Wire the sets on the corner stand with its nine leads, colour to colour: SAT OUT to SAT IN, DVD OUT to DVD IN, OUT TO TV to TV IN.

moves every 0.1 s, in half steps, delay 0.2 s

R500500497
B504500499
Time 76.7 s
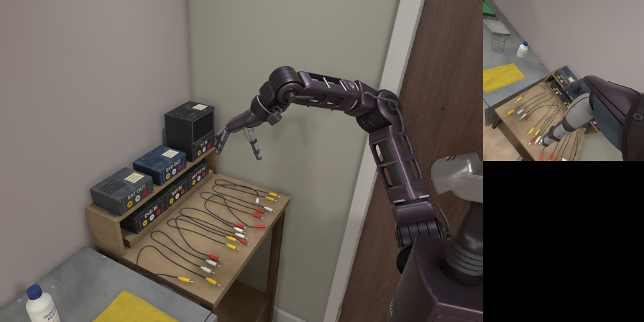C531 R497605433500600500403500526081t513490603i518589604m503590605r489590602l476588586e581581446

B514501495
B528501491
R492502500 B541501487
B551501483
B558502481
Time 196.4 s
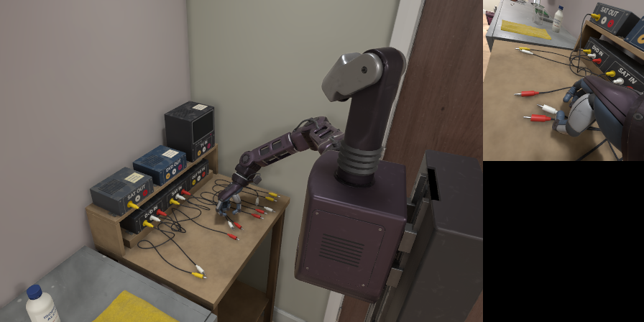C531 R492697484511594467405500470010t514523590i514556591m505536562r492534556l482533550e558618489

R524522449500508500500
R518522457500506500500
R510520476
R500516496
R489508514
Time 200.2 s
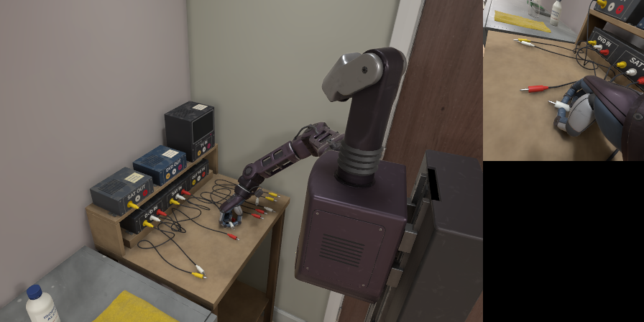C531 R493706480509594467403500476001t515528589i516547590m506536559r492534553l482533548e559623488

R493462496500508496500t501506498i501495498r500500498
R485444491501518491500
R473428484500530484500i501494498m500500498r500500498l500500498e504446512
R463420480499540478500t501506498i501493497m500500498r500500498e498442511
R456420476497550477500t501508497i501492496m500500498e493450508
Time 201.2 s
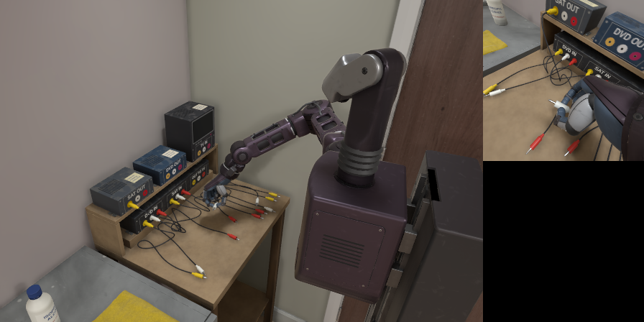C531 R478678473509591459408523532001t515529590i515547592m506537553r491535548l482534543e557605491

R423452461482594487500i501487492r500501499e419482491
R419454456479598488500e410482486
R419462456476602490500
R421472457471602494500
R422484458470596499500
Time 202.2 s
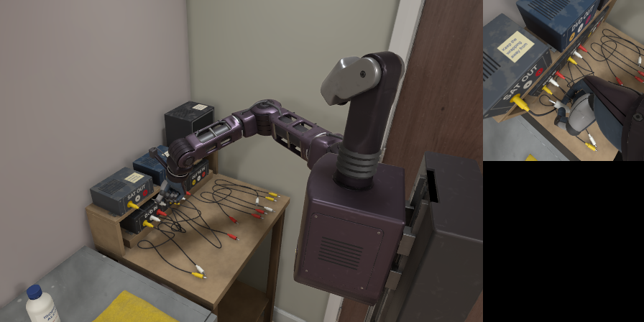C531 R438663456445574461525559577000t515529590i516547592m506538553r491536547l482535542e517602481

R475510511499514502500
R484506507500508500500t502509495i501490494r500501500
R492504502t502506498i501493497
R498500499502502501500t502506497i499493496
Ri496493496
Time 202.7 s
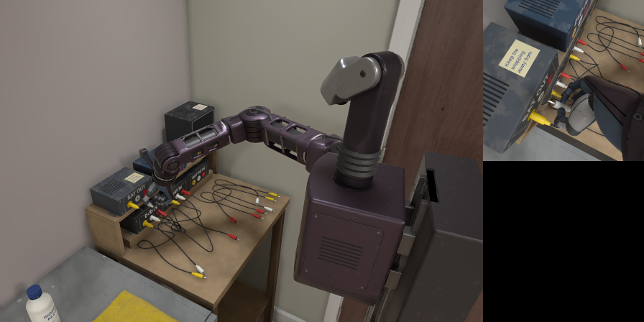C531 R430666458438572470538562569001t515529591i521546592m506538553r492536547l482535542e510605475

Ri499493496
hold
Ri501494497
hold
hold
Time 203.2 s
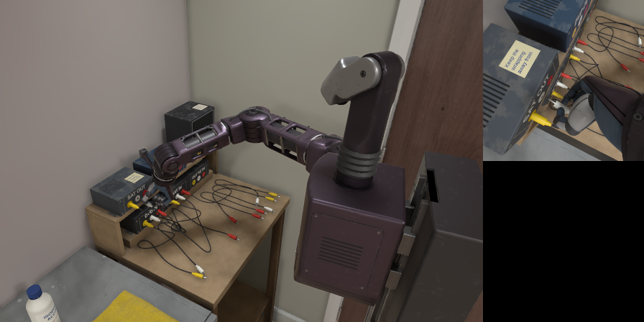C531 R429666458437572470538562569001t516528590i515547592m506538553r492536547l482535542e509605475

hold
hold
R502498497
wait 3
R498498499498496496500
R495496501495492492500
R492496505494488490500
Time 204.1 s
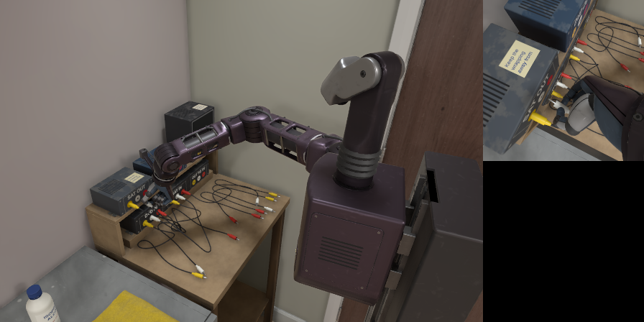C531 R430666458438572470538562569001t516528590i515547592m506538553r492536547l482535542e509605475

R492496505494488490500
R492496505497492493500
R492496502499496497500
R493498500
R496498500
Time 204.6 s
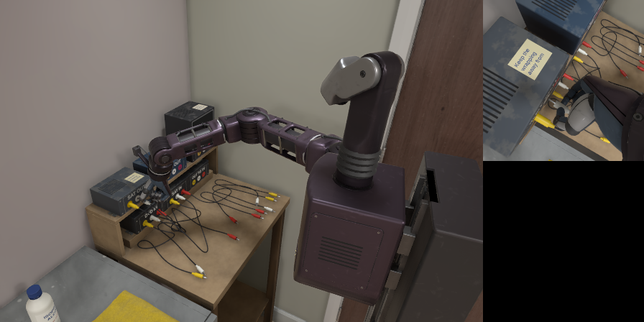C531 R428666460446575462537562569001t516528590i515547592m506538553r492536547l482535542e507605474

hold
hold
hold
hold
hold
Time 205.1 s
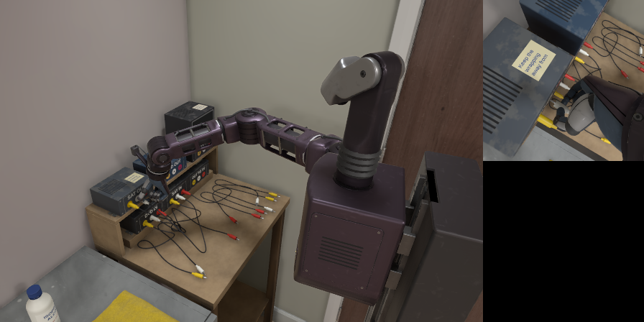C531 R427666460446575462537562570001t516528590i515547592m506538553r492536547l482535542e506605473

R498498499502504504500t500510495i502491494
R498498499503506507500t501512494i503489493
R498498499502506504500i503488493
R495498501502506501500t501512494
R490498501500506500500t501514493i503487492
R489498503498504499500t502516491i503485489
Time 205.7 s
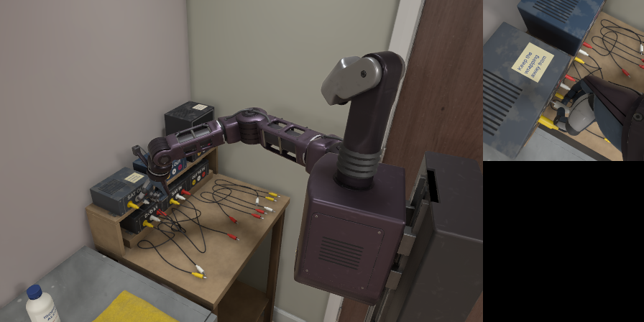C531 R426665460443574465538562569001t515529590i515547592m506538553r492536547l482535542e507606473

R486498503499504497500t503518489i504483487
R484498504499506497500t504520487i505481485
R485496502500506500500t504522486i505479483
R485496505500504500500t505524484i506477481
R485498505i506477480
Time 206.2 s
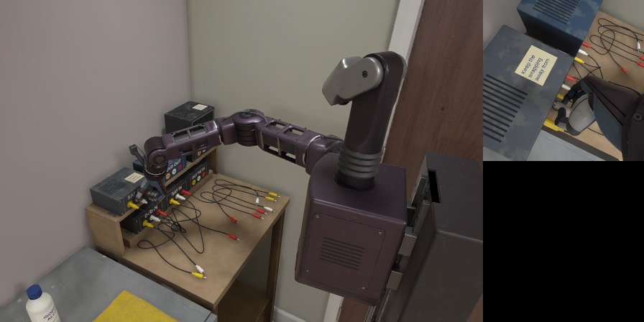C531 R424665461443575467542561567000t514530590i515547592m506538553r492536547l482535542e504606471

hold
hold
hold
hold
R490498501
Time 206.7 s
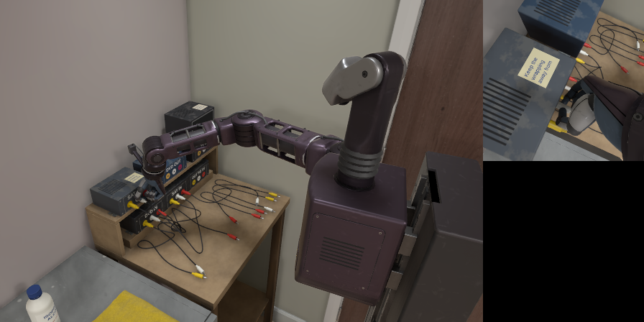C531 R423665462442575468543561566000t513530590i515547592m506538553r492536547l482535542e503606470

R487498502
hold
R490498501
R498500499
R508500495
R508500495
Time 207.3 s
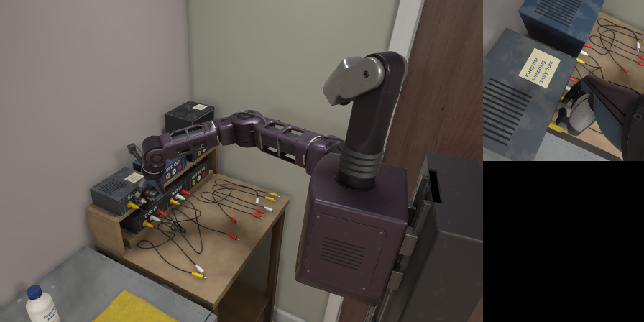C531 R423665462442575468543561566000t512530590i515548592m506538553r492536547l482535542e503606470

R505500496500500500500t506522485i506478482
R505498496t506522484i506478481
Rt505524483i506477480
Rt505524483
R502498497t502513493i503487492
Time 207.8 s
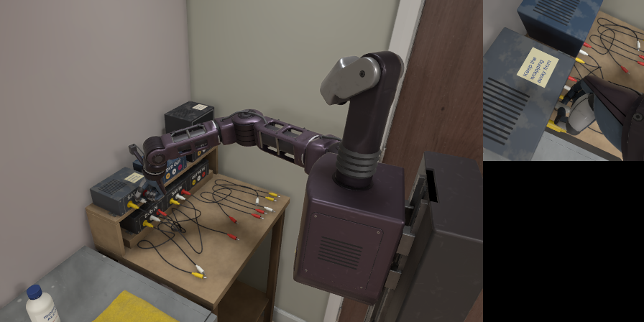C531 R424665461442575468543562566000t515530591i515547592m506538553r492536547l482535542e504606471

R501498498t500499500i500499500
Rt500498500i500502500
Rt500496500i499504500
Rt500493500i499509499m500499502r500500501l500499501
R499500497t500493500i499508499m500500505r500497503l500498504
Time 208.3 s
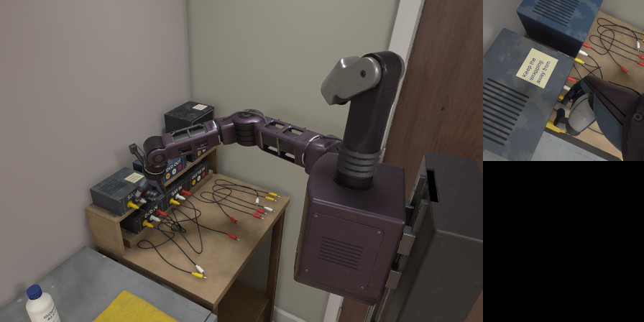C531 R424665462442575468543562566003t515527591i515549593m506538553r492536547l482535542e504606471

R503496499t500498499i500504499m500500505r500499504l500499503
R507492500500498500500m500500505r500498504l501498503
R518484501500492500500t500502500m500500504r500499505l501499504
R530478501500482500500m500500504
R545478506503468499500r500501503e544478536
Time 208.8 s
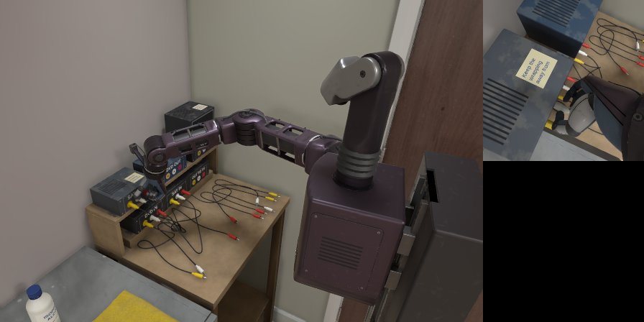C531 R425665462442575467542562567011t515523590i515556591m506537559r492534551l482533546e505606471

R559480510507450500500r500500501
R570486519513432498500r500500501l500500501
R575494526519416500500
R576500533522404502500
R574502537525398505500e583500536
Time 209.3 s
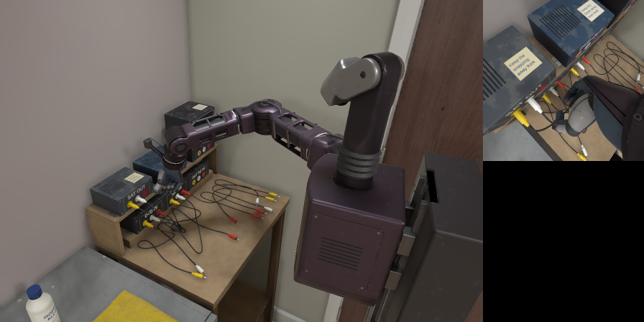C531 R439660465461578452511556582010t515523591i515556591m506537562r492534555l482532550e517602481

R572504539524396510500e588498532
R572506539522396513500e588502524
R574512540519396516500
R572518539513398517500
R572526539509398517500
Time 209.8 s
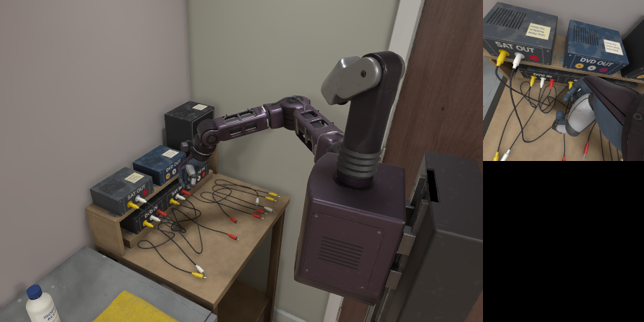C531 R459662475500587452434537566010t515523591i515556591m506537562r492534555l482532550e539602489

R569536536504402516500
R566548534501406517500
R564564533499410521500
R561578530496416523500
R553590525493428524500
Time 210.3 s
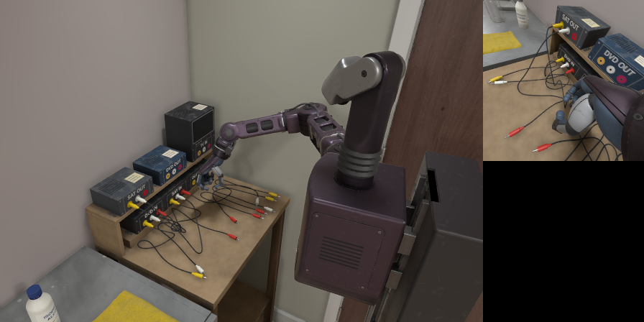C531 R478672486523592467403521492010t515523591i515556591m506537562r492534555l482532550e553608491

R540592519491442523500
R527578514493460516500e460550485
R519560507496474511500e466538487
R510534503499486506500
R504516500501494503500
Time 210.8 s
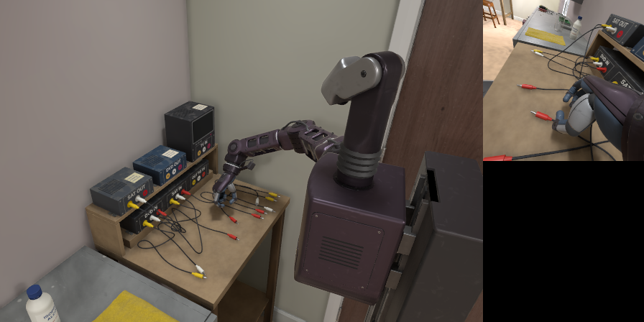C531 R489693492521594472417502444010t515523591i515556591m506537562r492534555l482532550e547621488

hold
hold
hold
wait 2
R511512486500496500500
R520526475500494500500
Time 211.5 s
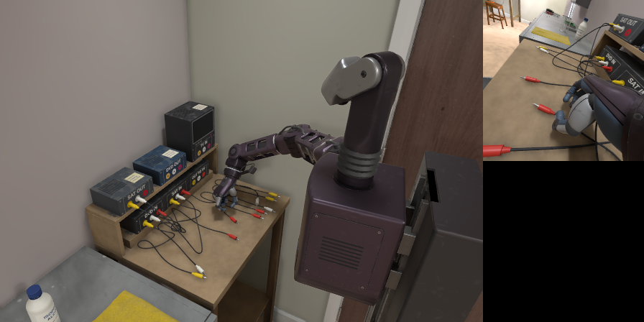C531 R490697492521594473420500440010t515523591i515556591m506537562r492534555l482532550e545624487

R523534474500494500500
R517534480500494500500
R510528487
R504520493
R501510498
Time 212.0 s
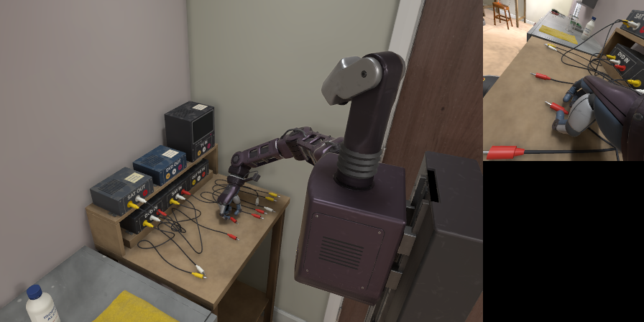C531 R494703488522594473423500437010t515523591i515556591m506537562r492534555l482532550e546626486

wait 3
Rt499499500
hold
hold
Rt499504500i500495500
Rt500504500
Ri500495500
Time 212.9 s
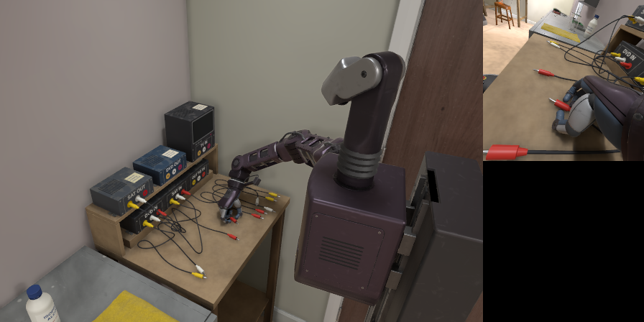C531 R494706488522594473423500436010t515523590i515556591m506537562r492534555l482532550e546628486

Rt500502500i501495500
Rt500502500i501495500
Rt499497500i500497500
Rt500502499i500497498m500500499r500500499l500501499
Rt501508496i501493495m500500497r500500498l500500498
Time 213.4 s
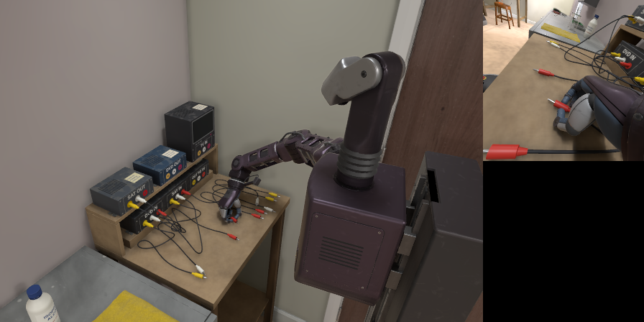C531 R494706488522594473423500436003t515527590i516548592m506537562r492534555l482532550e546628486

Rt501513494i502490493r500500497l501500498
Rt501510496i501492496m500500497l501500498
R499496497t501506498i500494498m500500497r500500498l501501498
Rt501505499i499496499r500500498l501500498
R499488497m500500497r500500498l500500498
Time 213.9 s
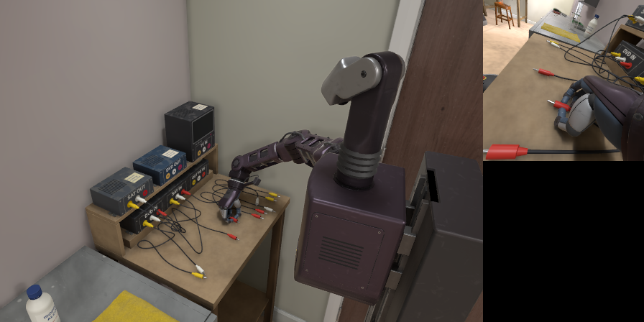C531 R494706488522594473423500436001t514528589i516547590m506537559r492534553l483533548e546628486

R499478497500502500500t501505498r500500498l500500498
R494460494502510497500m500500498r500500498l500500498
R487440490505520491500m500500498r500500498
R478422487506534485500
R465408481510550480500t501507497i501494497m500501498r500501499l500501499e532434517
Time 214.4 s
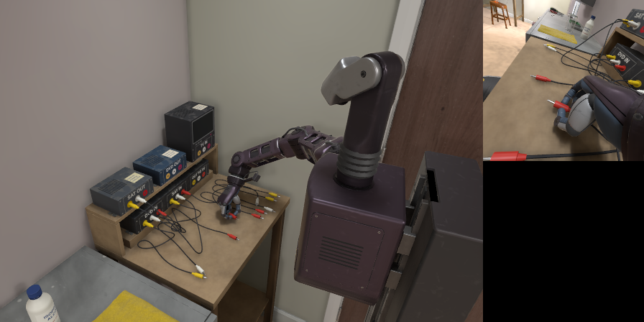C531 R493700487523594473420502440002t514528590i515547591m506537555r492533549l482533544e548625487

R454406475507566476500t502508496i502492496
R446414470504580477500t502509495i502491495
R442428468501588479500t502511494i502490494r499501499l500501499
R441444467498590485500t501512494i501489493
R441456467494594487500
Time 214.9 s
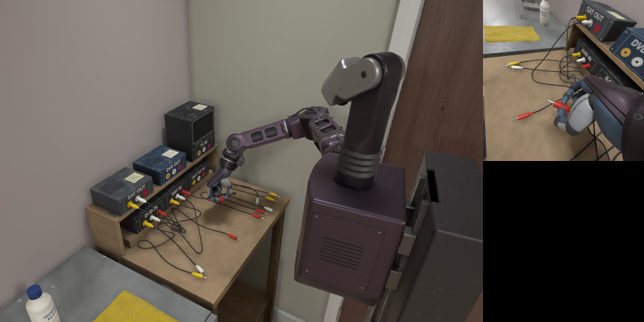C531 R483678482523591466403521490001t515528590i517547591m506538553r492534548l482534543e556610491

R439460466490596485500r500501499
R435460464488600486500t502512494
R435464464483602485500e442480496
R434470463479606488500
R434478463476606490500
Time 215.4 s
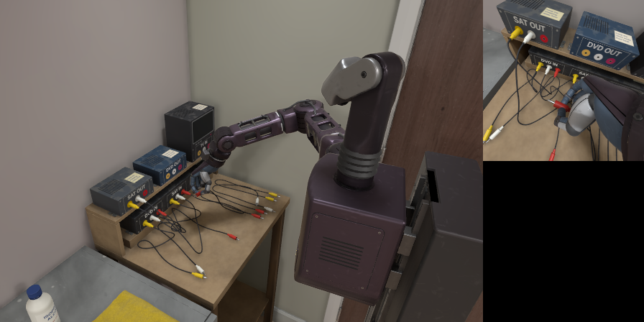C531 R466667472499586449431536562001t515529590i516547591m506538553r492536547l482535543e550605491

R436486462474604494500
R438494463476600497500
R440500469478590501500e429506474
R442508480483576501500e433508472
R449512493489560503500e444508473
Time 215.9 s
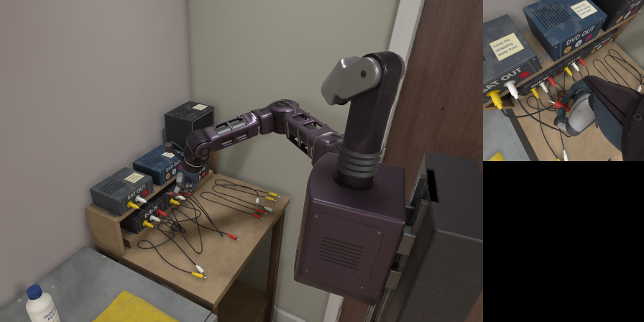C531 R448662463456576452505555583001t515529590i516547591m506538553r492536547l482535543e531604487

R456514504493542503500
R463512511498526503500
R476510509500514500500
R485506505500508500500t502508496i501493496r500501500
Rt501504498i500496498
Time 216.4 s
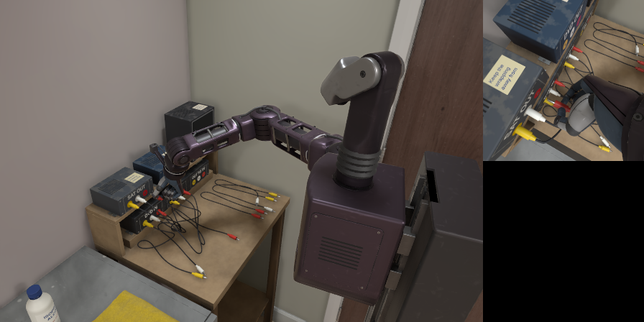C531 R435666464438572468536562570001t515529590i516547591m506538553r492536547l482535543e517606480

hold
R501498498t501505498
hold
hold
hold
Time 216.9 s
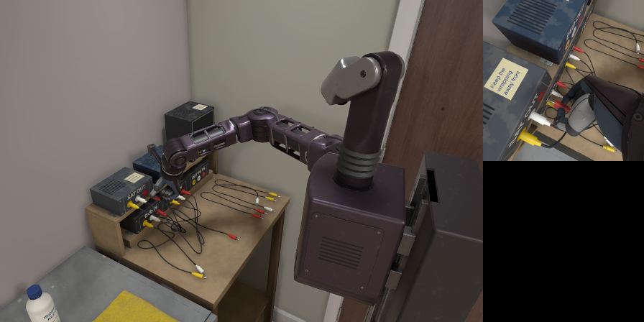C531 R434666465438572470538562569002t515528590i515547591m506538553r492536547l482535543e515607479

hold
R496498500499500497500
R491496504498500496500
R487496506498500496500
R490496506499500497500
R491498504
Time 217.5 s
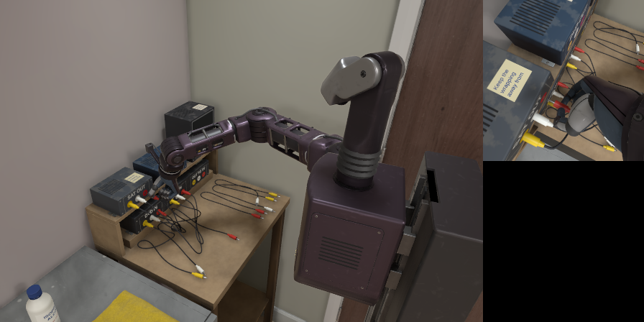C531 R432666466439573469539562568002t515528590i515547591m506538553r492536547l482535543e514607478

R493498503
hold
hold
hold
hold
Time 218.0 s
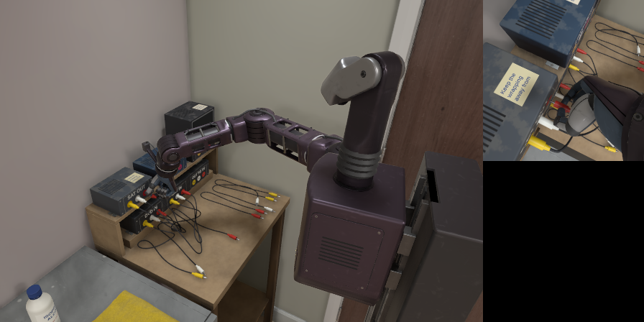C531 R430666467440573469540562568002t515528590i515547591m506538553r492536547l482535543e512607477

hold
R498498499t502508496i502492496
R497498498t502511495i502490494
R494498499501502498500t502512494i502489493
R493496500499502497500t502514493i501486491
R488496500498502499500t503516491i502484489
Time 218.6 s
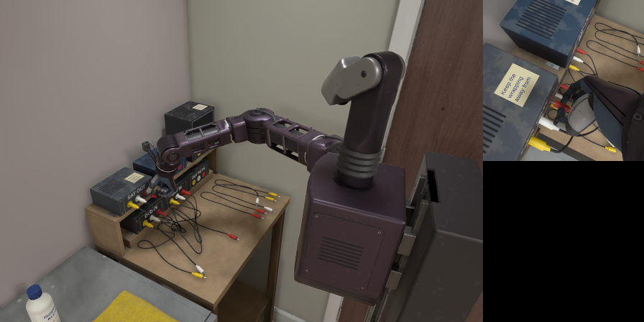C531 R430666467440573469540562568001t515529590i517547591m506538553r492536547l482535543e512607477

R487498502498504499500t504518489i504483487
R486500503499506497500t504520487i504481485
R486498503498506496500t504522485i505480484
R484498504498504496500
R483498506499504497500
